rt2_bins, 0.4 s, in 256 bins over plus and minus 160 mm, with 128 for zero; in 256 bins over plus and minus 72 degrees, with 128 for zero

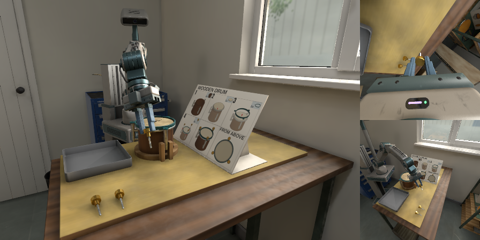R 680 -399 1054, 44 -16 -88, 87 34 36, 24. Base. Camera 1157 -791 1252, -63 72 -27, 75 66 0

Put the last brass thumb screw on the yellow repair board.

0 138 106 103 169 113 59 224 128 128 128
